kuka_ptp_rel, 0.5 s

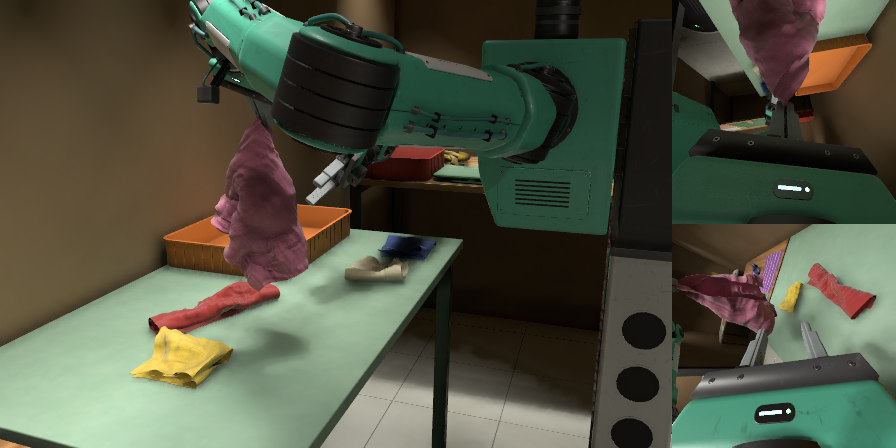R joints 78 43 -94 128 -138 24 -92, 477 38 225, 29 87 -40, 50 -50 -71, 50. L joints 113 73 -94 118 131 -69 117, 478 238 385, 7 -67 -74, 95 -19 26, 2. Torso joints 643. Base. Camera -22 1191 489, 36 -90 -26, -93 -37 -1

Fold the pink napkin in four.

L: GRIP(3.4)
